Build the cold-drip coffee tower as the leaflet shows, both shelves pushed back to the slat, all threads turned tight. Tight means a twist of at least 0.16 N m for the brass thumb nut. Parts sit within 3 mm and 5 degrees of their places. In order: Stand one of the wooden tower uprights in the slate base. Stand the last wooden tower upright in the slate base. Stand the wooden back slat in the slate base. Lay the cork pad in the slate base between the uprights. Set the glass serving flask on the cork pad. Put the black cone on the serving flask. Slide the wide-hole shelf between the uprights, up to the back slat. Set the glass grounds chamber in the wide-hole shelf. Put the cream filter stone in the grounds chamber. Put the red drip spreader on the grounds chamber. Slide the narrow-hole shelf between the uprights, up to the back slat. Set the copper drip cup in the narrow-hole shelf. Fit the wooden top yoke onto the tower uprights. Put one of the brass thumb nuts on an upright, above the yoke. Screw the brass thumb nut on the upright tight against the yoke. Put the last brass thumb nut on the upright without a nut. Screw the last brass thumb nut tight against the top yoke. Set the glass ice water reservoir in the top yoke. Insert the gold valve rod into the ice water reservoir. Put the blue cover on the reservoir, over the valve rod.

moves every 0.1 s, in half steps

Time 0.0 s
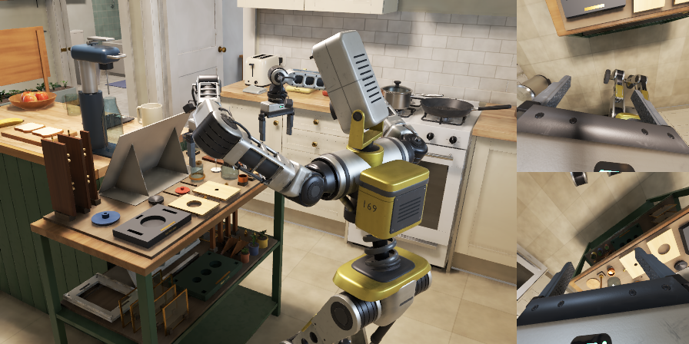C523 R516634648500600500420500440110e587591653 L465626567500600500580500560110e476582497

hold
R500496500 L500496500
R500484500e500484500 L500484500e500484500
R500468500e500468500 L500468500e500468500
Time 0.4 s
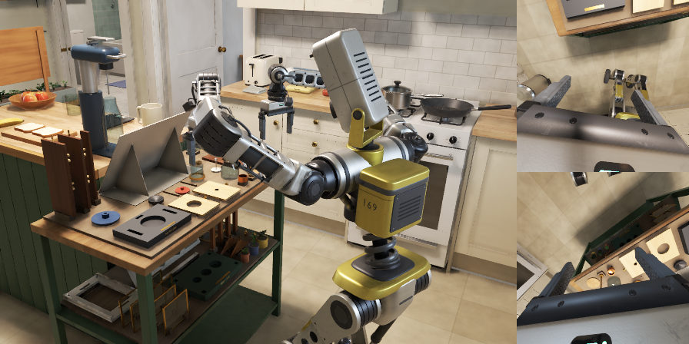C523 R516631648500600500420500440110e587590653 L465623567500600500580500560110e476581497

R500456500e500456500 L500456500e500456500
R500448500e500454498 L500448500e502452502
R500448500e500454498 L500448500e502454502
R500454498e500458498 L500454500e500458500
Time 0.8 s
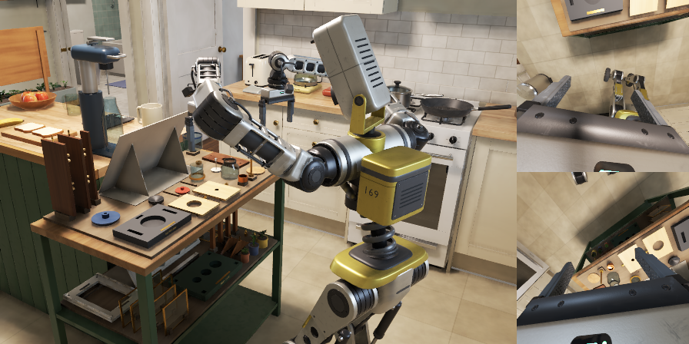C523 R516622648500600500420500440110e587580653 L465614567500600500580500560110e477571497

R500460500e500460500 L500460500e500460500
R500460500e500460500 L500460500e500460500
R500462500e500460500 L500462500e500460500
R500462500e500460500 L500462500e500460500
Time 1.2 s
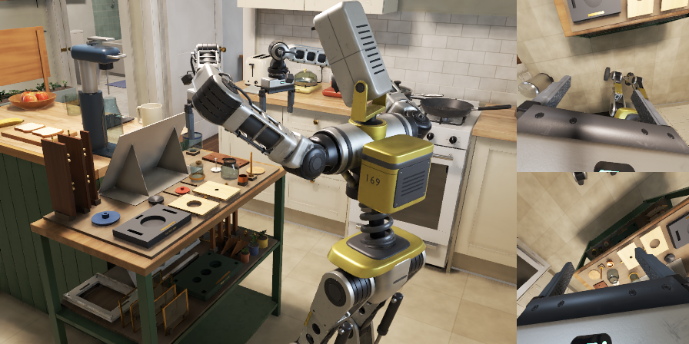C523 R516612648500600500420500440110e587572652 L465604567500600500580500560110e477563497

R500462500e500460500 L500462500e500460500
R500466500e500462502 L500466500e498462498
R500478500e501470504 L500478500e496470499
hold
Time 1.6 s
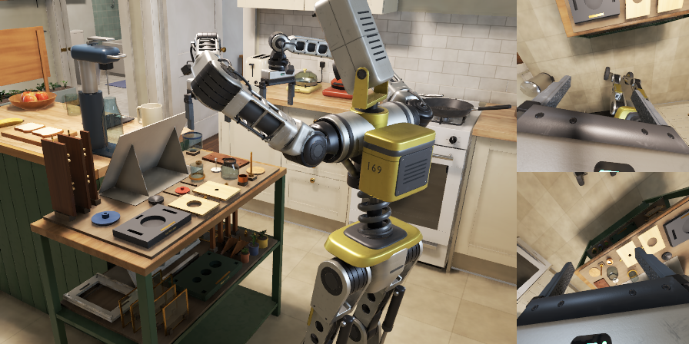C523 R516606648500600500420500440110e587564653 L466598567500600500580500560110e476555497

hold
hold
hold
hold
B500500501
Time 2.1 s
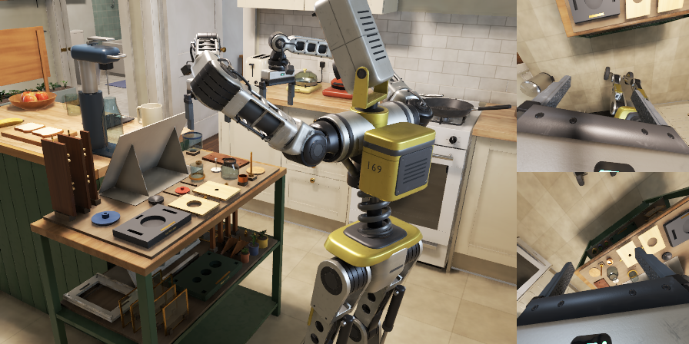C523 R516606648500600500420500440110e587564653 L465598567500600500580500560110e476555497

B502500505
L500500500 B504500512
B507500520
B510500528
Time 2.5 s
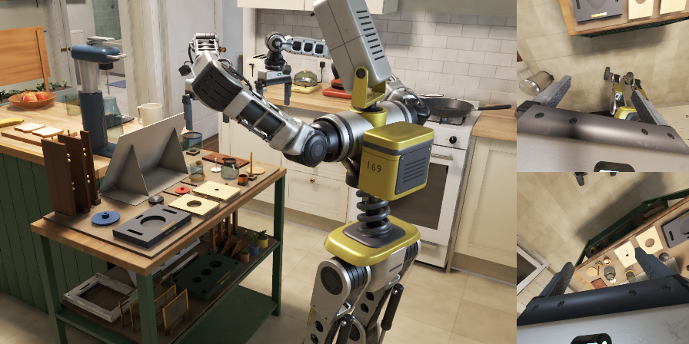C523 R512606647500600500422500437110e583564654 L464598565500600500578500563110e477555495

L500500498 B512500535
R498500500 B514501542
B516501548
R498500498 B519501554
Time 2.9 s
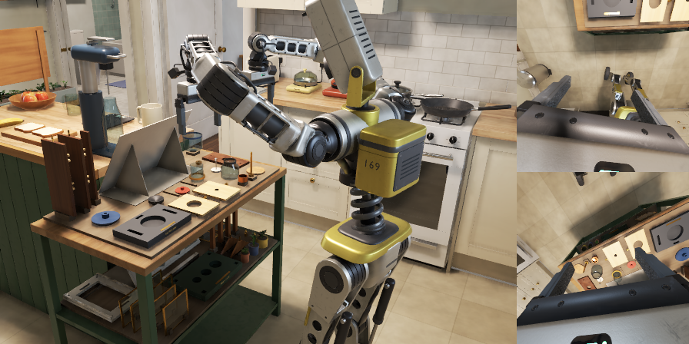C523 R497606643500600500430500428110e566564658 L460598555500600500570500572110e481555487

B521501559
B522501565
R500500498 B523502570
L500500498 B525502574
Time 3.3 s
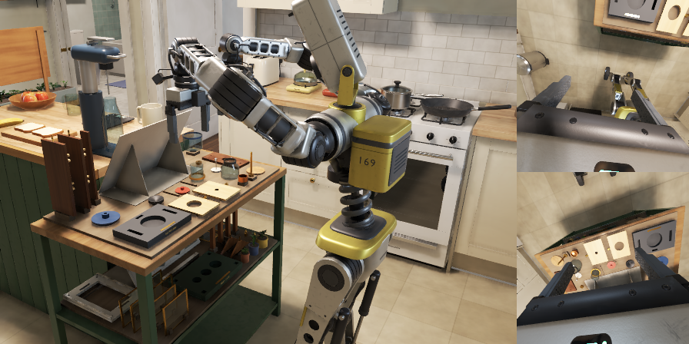C523 R475606632500600500445500417110e540564661 L455598539500600500555500584110e488555476

B527502577
B528502580
L500500500 B528502583
R500500498 B528502585
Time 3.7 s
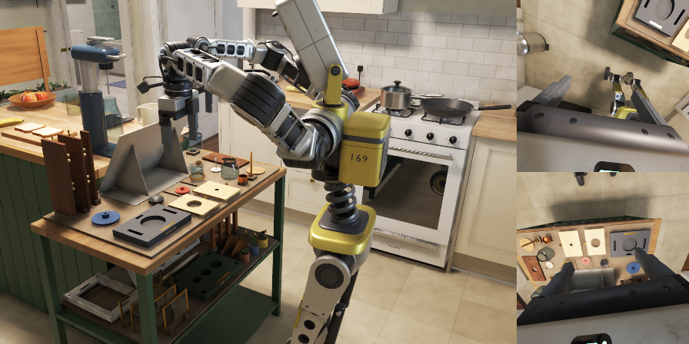C523 R450606614500600500466500406110e507564657 L452598519500600500534500594110e500555465

L502500498 B529502586
B529502586
B529502585
B529502584
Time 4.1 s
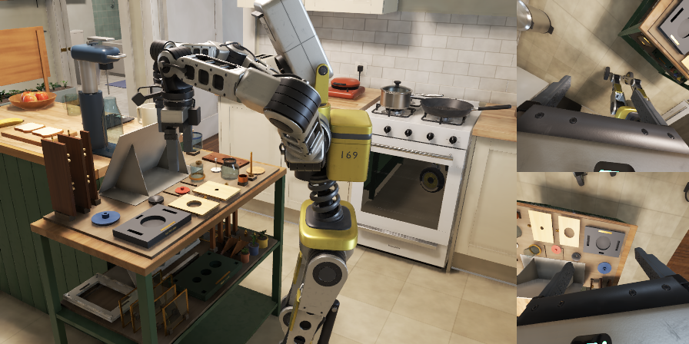C523 R430606588500600500491500400110e474564644 L456598496500600500509500600110e516555457

B529502583
B528502581
B526502578
B525502574
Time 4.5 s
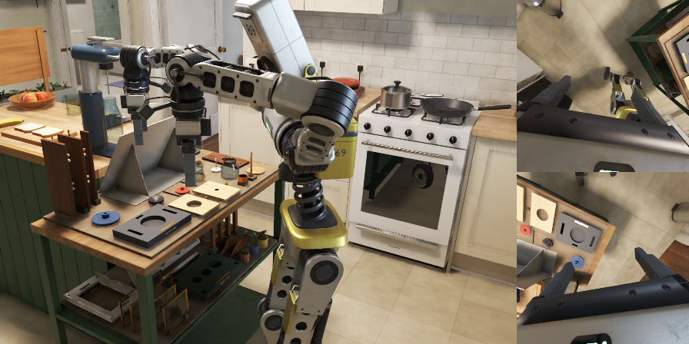C523 R417607559500600500515500401110e447564624 L465598477500600500485500599110e532555453

B524502570
B522502565
B520501560
B519501554
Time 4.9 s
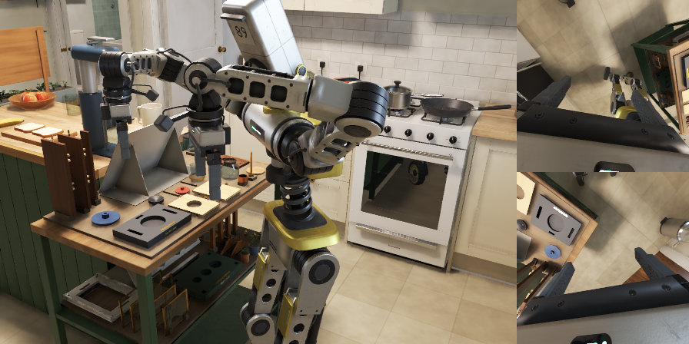C523 R413607537500600500532500405110e429564604 L474598464500600500468500595110e546555452

R500498502 B517501548
L498500500 B514500542
L498500500 B512500535
B509500528
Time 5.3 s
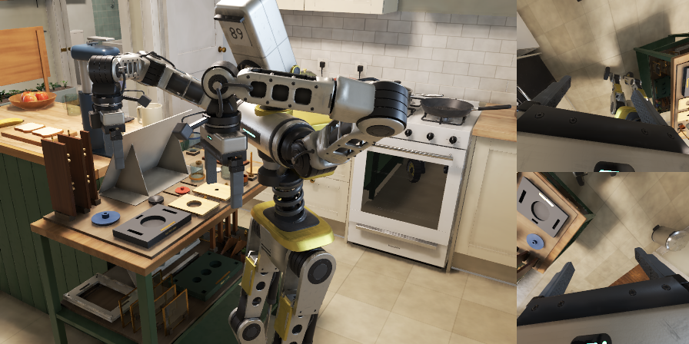C523 R412606519500600500545500411110e419564589 L482598455500600500455500589110e554555453

R500500502 B507500521
B504500513
R498500502 B502500506
R498500502 L498500502
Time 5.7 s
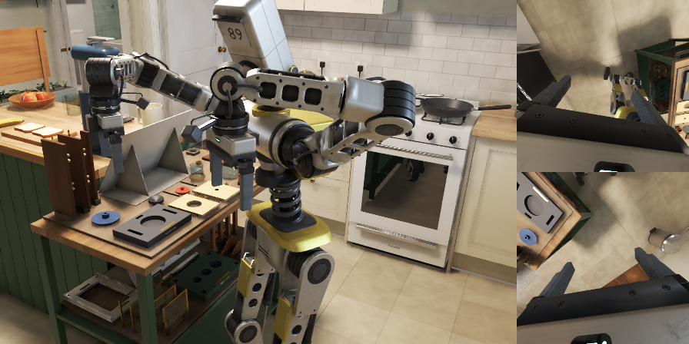C523 R412606513500600500550500413110e416564584 L486598452500600500450500587110e557555454

hold
hold
hold
R494502513500504500500
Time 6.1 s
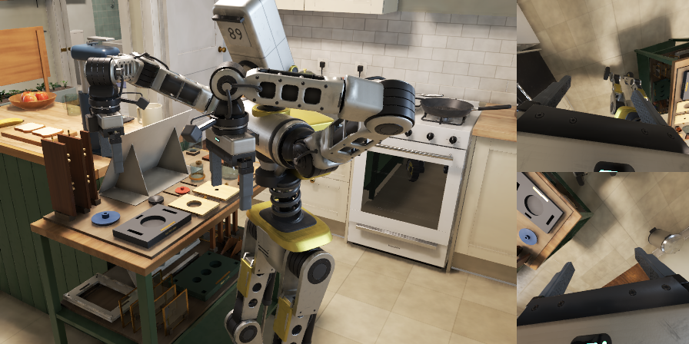C523 R412606513500600500550500413110e416564584 L486598453500600500450500587110e557555454

R484506531500512500500
R468510559500522500500
R456516585500532500500
R445520605500540498500
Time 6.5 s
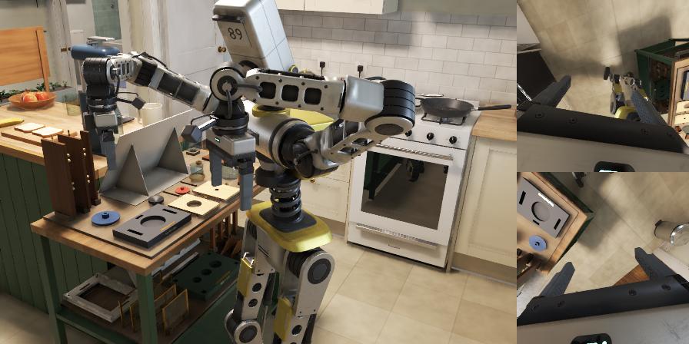C523 R406609524500600500536500407110e412565595 L486598452500600500450500587110e557555454

R440520614502542498494e488512605
R439520616502544498500e495516602
R441520616502544498486e503520601
R441522618500544500500e509524598
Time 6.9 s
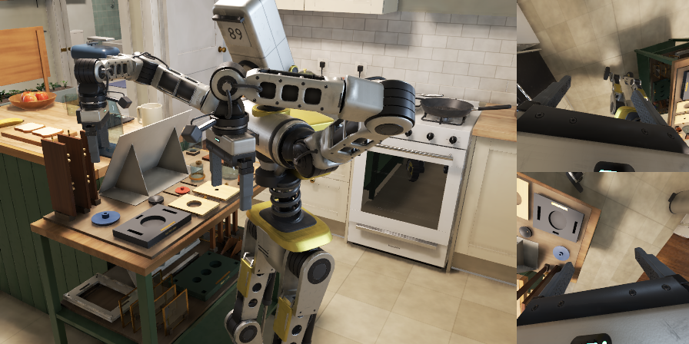C523 R393613549502600500505500400106e411569618 L486598453500600500450500587110e557555454

R439522618500544500483e514524591
R439522618502544498500
R439520616502544498493
R441522616500544500500
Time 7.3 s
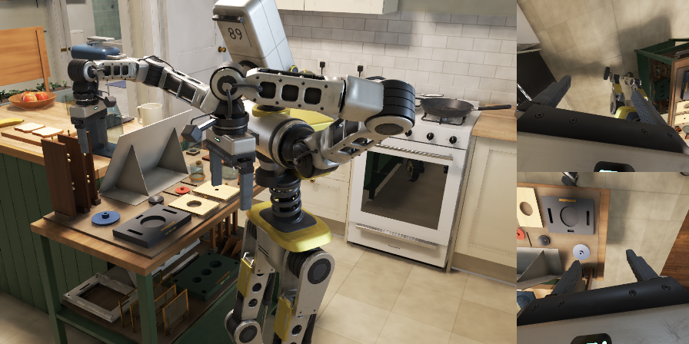C523 R380618574502600499472500404082e414575636 L486598453500600500450500587110e557555454

R441522616500544500492
R439522618502544500500
R441520616502544500492e520520539
R445514619500540500500e520516535
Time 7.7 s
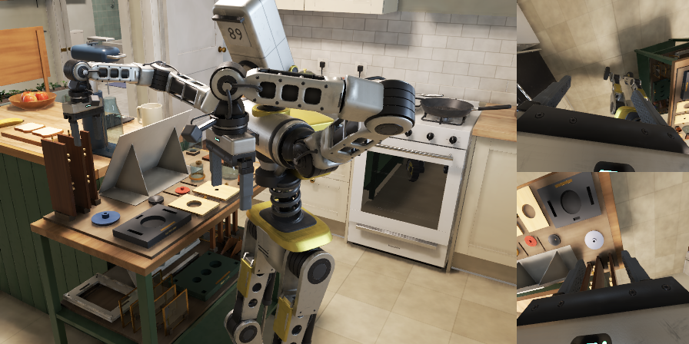C523 R367622599503600498443500418066e418581647 L486598453500600500450500587110e557555454

R452506623500536500493e517516530
R460498625500532500500e516512526
R466492626500530500492e513508520
R469486628500528500500e510502513
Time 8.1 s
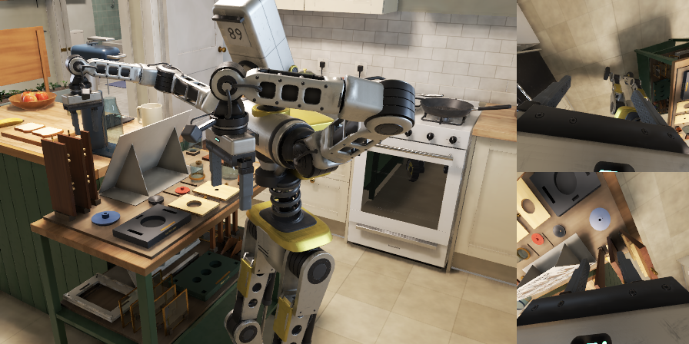C523 R358622625503600497424500435051e422584653 L486598453500600500450500587110e557555454

R471486628500526500492
R473486619500524500500
R477486605502520500500
R483490575502514500500
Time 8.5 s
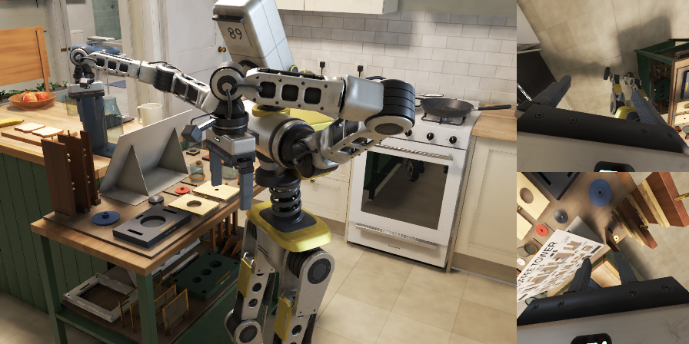C523 R353620648503600495414500448043e421583651 L486598453500600500450500587110e557555454

R488494544502510502500
R493496519
hold
R498498500
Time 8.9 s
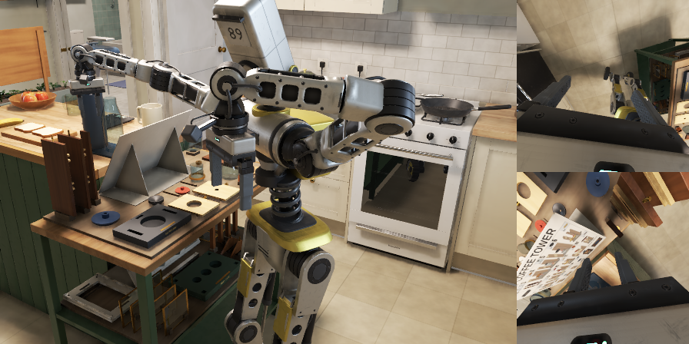C523 R351619657502600496411500454043e420582649 L486598453500600500450500587110e557555454

hold
hold
hold
R496498486500496500500
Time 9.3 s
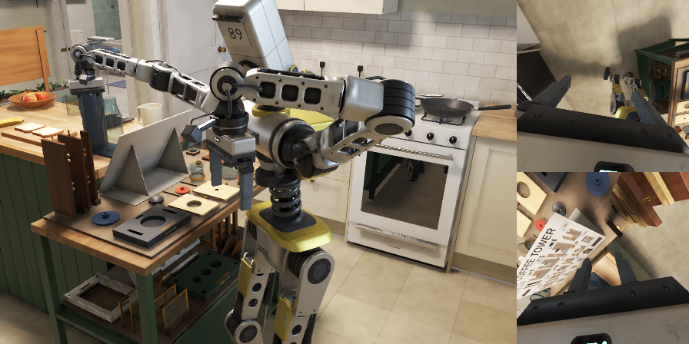C523 R351619657502600496412500453043e419582649 L486598453500600500450500587110e557555454

R492494471500492500500
R486490446500486500500
R482484424502478500500
R477480402502472502500
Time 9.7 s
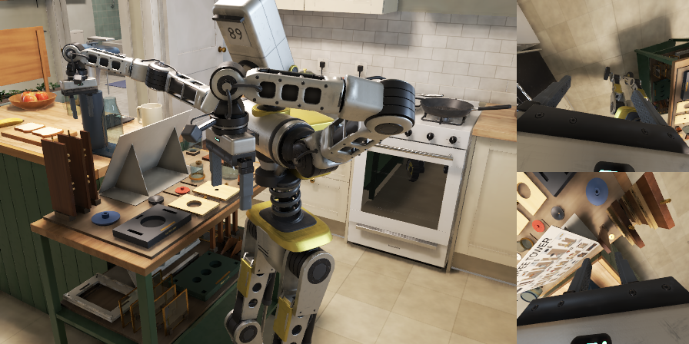C523 R348616644502600498418500442043e417580645 L486598453500600500450500587110e557555454

R473478389502468502500
R471486387502466502500
R468496394500464502500
R468516412500464502500
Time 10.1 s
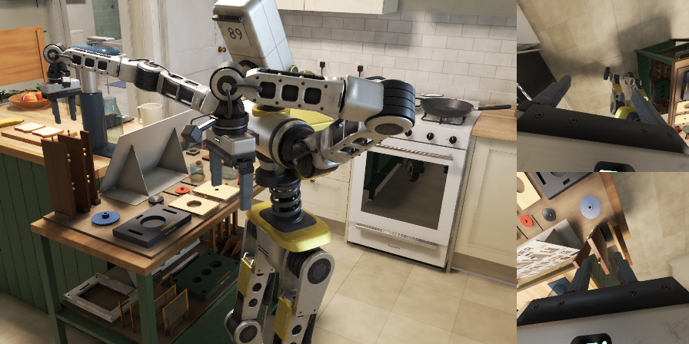C523 R343614623501600499433500426043e411577631 L486598452500600500450500587110e557555454

R469534432500466502500
R477546457500474502500
R485546478500484502500
R493536493
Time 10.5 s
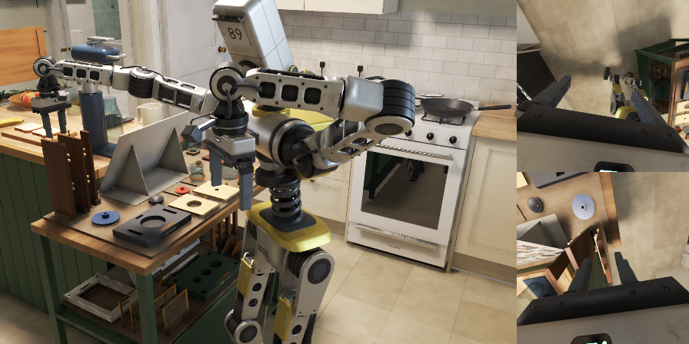C523 R338623613500600500449500414043e408581623 L486598453500600500450500587110e557555454

R498522498500498500500
hold
R500502500
hold
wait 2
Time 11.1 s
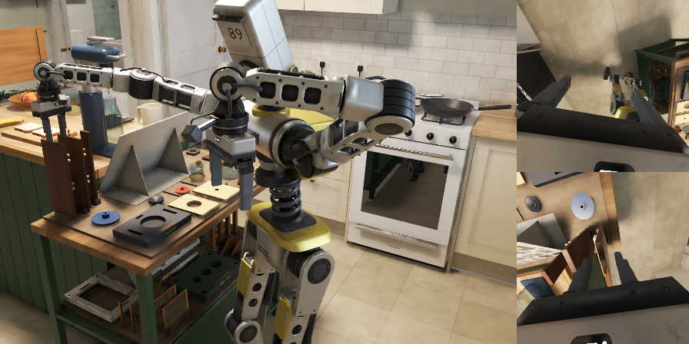C523 R337625613500600500449500414043e407582624 L486598453500600500450500587110e557555454

R500506500
R500514502
R500530502
R500540502
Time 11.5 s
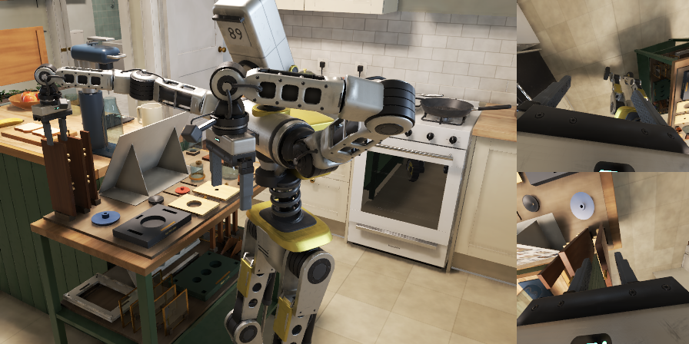C523 R338629613501600500449500414043e408584625 L486598453500600500450500587110e557555454

R500544502
R500540502500500502500
R500528500
R500514500
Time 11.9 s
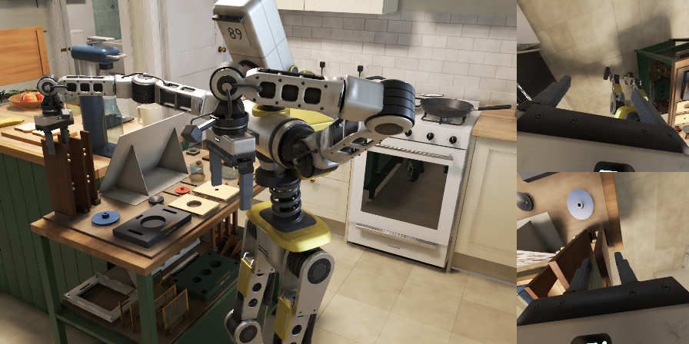C523 R338637613500600500449500414043e408587629 L486598453500600500450500587110e557555454

hold
hold
hold
R500500502500500500460
R500500500500500500460
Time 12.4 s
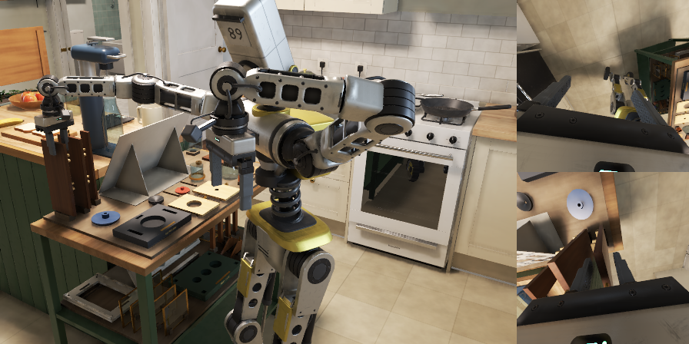C523 R338637613500600500449500414038e408587629 L486598453500600500450500587110e557555454

R500500500500500500462
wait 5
R500494500
R500484500
R500468500
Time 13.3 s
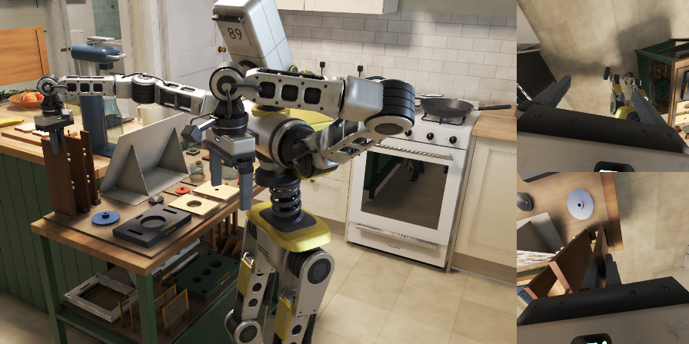C523 R338636613500600500449500414012e408587629 L485598453500600500450500587110e557555454

R504456497500500500500
R519450489e510470511
R535452480
R560462469
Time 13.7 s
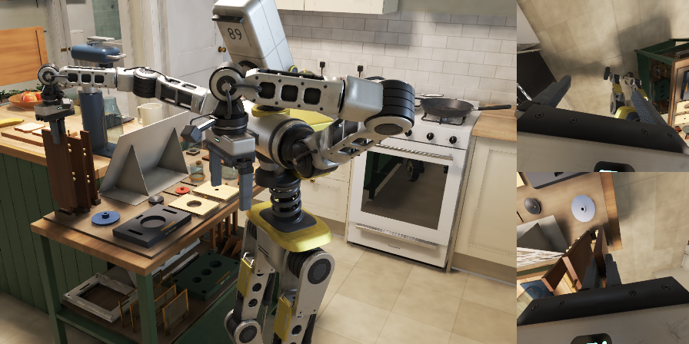C523 R340628612500600500449500414012e410582631 L485598453500600500450500587110e557555454

R581474458
R599482449
R609484443
R614484440
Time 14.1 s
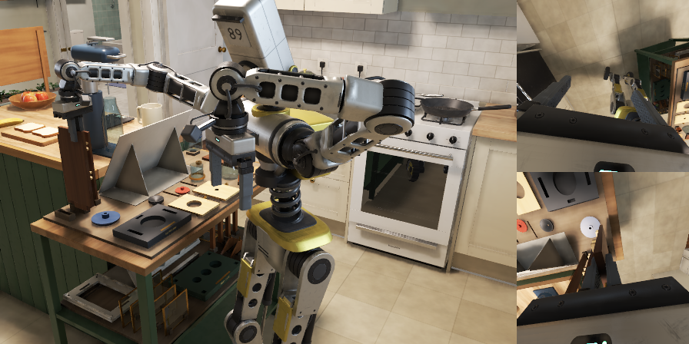C523 R361622601499600500449500414012e417581645 L486598453500600500450500587110e557555454

R614486438
R614486438e515494518
R612486439e512486510
R612486441
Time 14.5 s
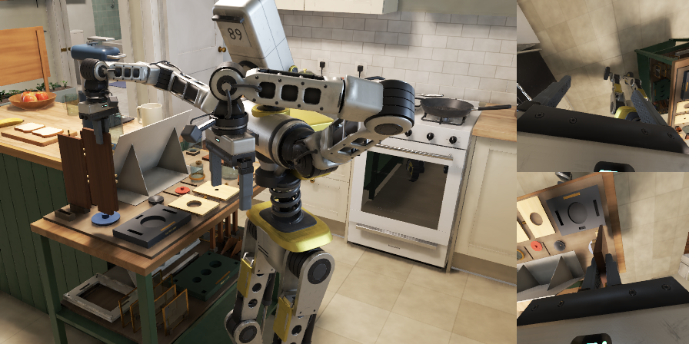C523 R385620588499600500449500414012e420580649 L486598453500600500450500587110e557555454

R608488441
R594498450
R573512459
R546526473
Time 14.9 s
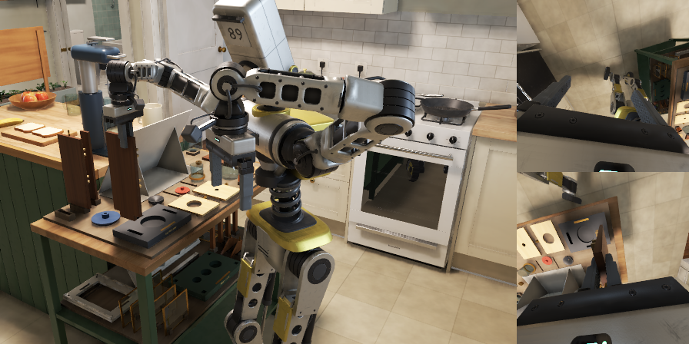C523 R404620578499600500449500414012e420578647 L486598452500600500450500587110e557555454

R524534486
R507532495
R502526498
R500516500
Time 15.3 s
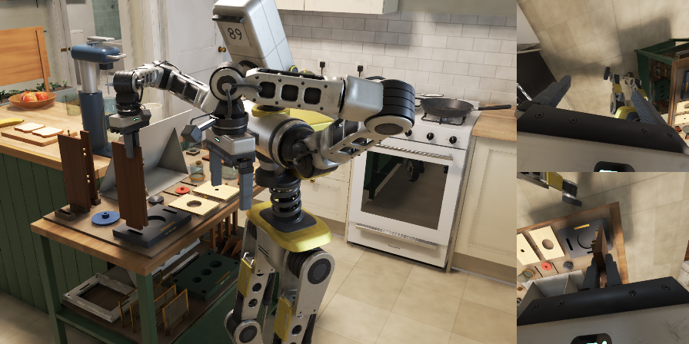C523 R408626576500600500449500414012e419580647 L486598453500600500450500587110e557555454

R500506500
R500500500
hold
R500500500
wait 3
R500500500
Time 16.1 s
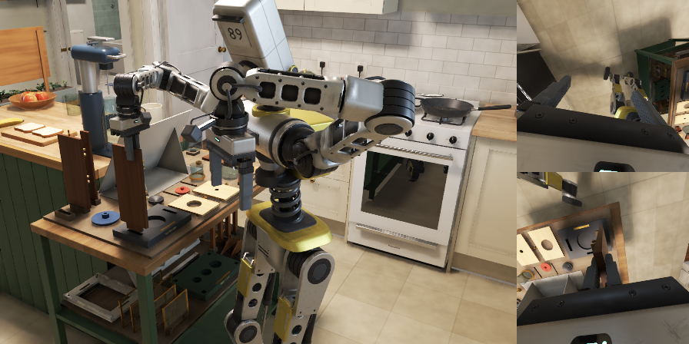C523 R408628576500600500449500414012e419580647 L486598453500600500450500587110e557555454

R498504502
R499508504
R499510504
R500510502
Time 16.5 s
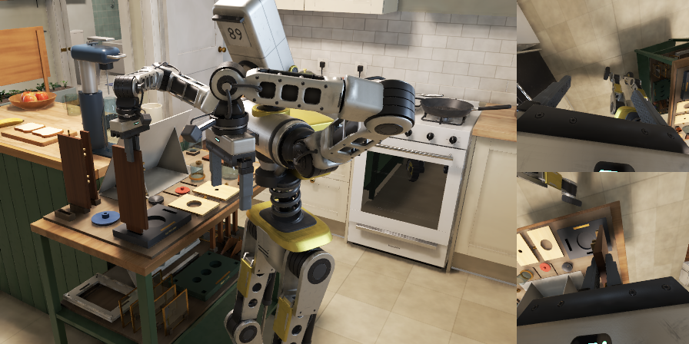C523 R407629577500600500449500414012e419581648 L486598453500600500450500587110e557555454

R500510500e502496502
R500510500
R500510500
R500510500
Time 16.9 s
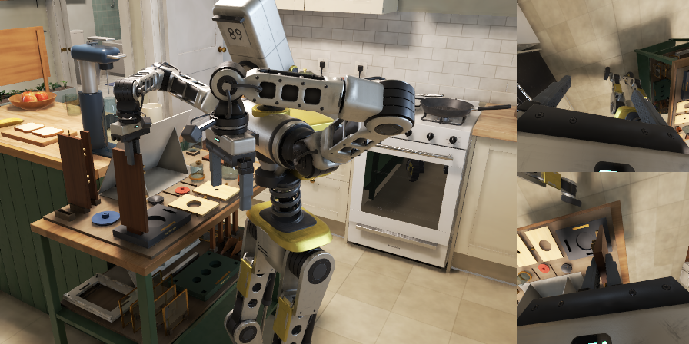C523 R407631577500600500449500414012e419581648 L486598453500600500450500587110e557555454

R500510500
R500510500
R500510500
R500510500
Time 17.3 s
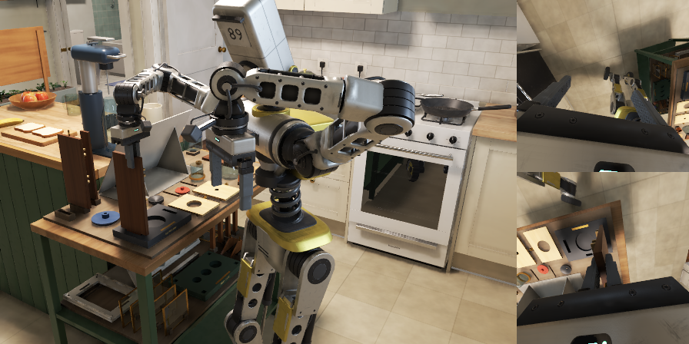C523 R407634577500600500449500414012e419582648 L486598453500600500450500587110e557555454

R500508500
R500504500
hold
hold
R500502500500500498522
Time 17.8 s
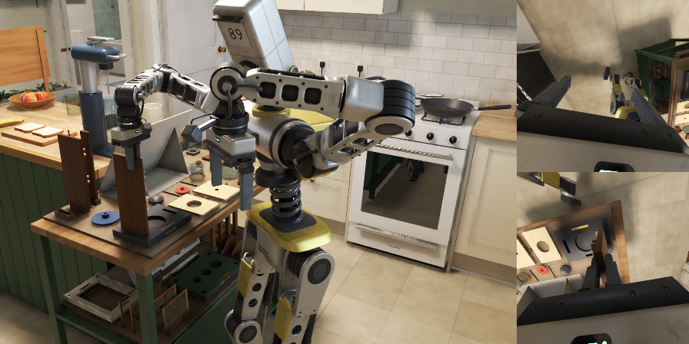C523 R407635577500600500449500414012e419582648 L486598453500600500450500587110e557555454

hold
hold
hold
hold
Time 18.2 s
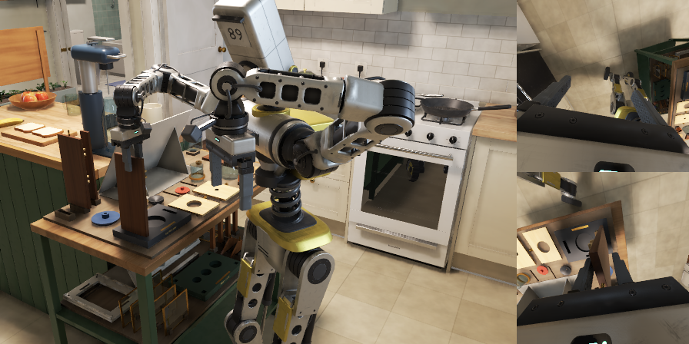C523 R407636577501600500449500414034e419582648 L486598453500600500450500587110e557555454

hold
hold
hold
hold
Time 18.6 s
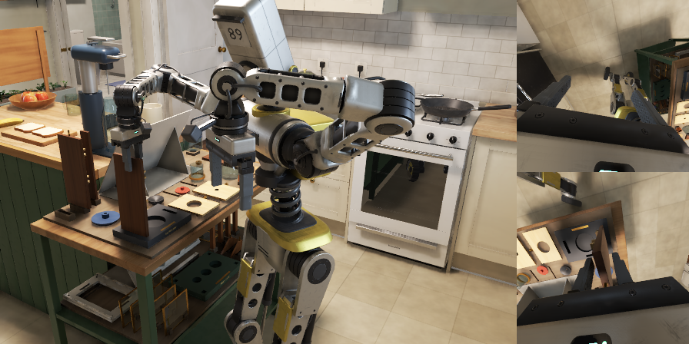C523 R407636577501600500449500414034e419582648 L486598453500600500450500587110e557555454

hold
R500492500
R500480500
R500460500
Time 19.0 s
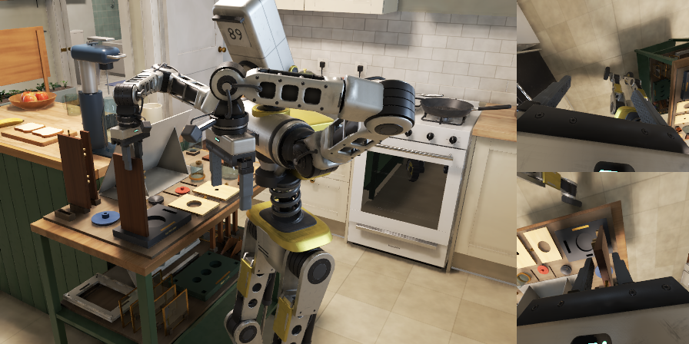C523 R407634577501600500449500414034e419582648 L486598453500600500450500587110e557555454

R500444500
R498432500
R493430505
R477442520
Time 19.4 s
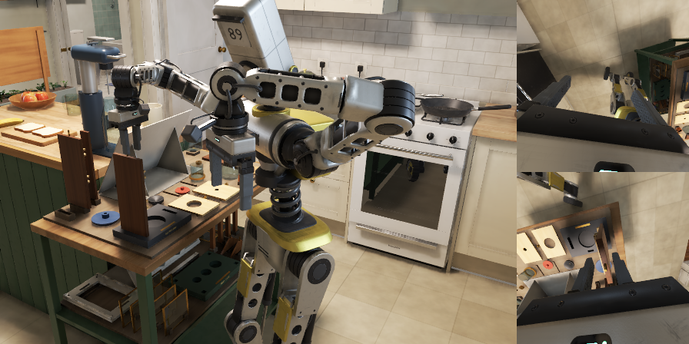C523 R407620577501600500449500414034e419578647 L486598453500600500450500587110e557555454

R455460537e513496516
R430480557500500502500e516506524
R410494574
R399504582
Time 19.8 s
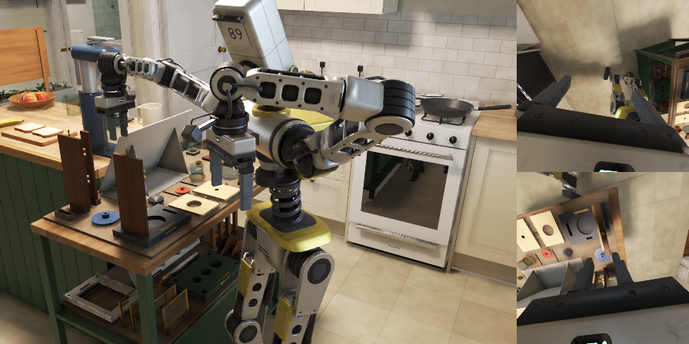C523 R396615586500600500449500414034e422580652 L486598453500600500450500587110e557555454

R395508585500500500503
R395508585
R396508587
R396508587502500502503e490496485
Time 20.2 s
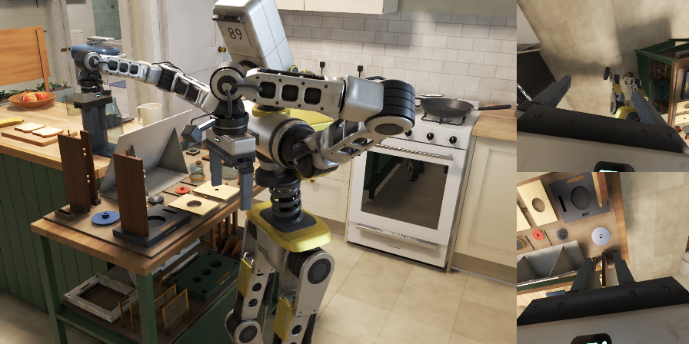C523 R374616604501600499449499414037e422583653 L486598453500600500450500587110e557555454

R397508584502500502505e482486472
R402512577
R413518568
R437528550
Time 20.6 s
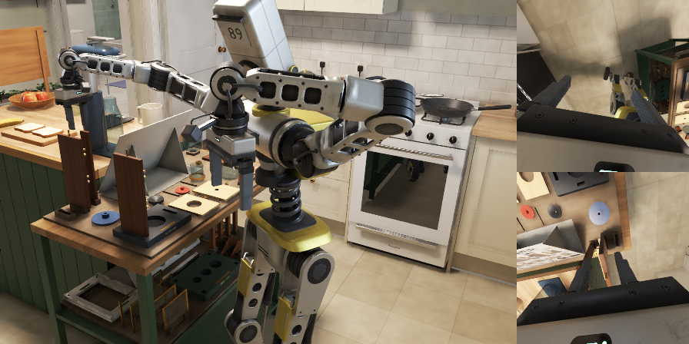C523 R351618623501600499449500414042e417581645 L486598453500600500450500587110e557555454

R462536530503498504500
R482532515
R493522505
R498512500
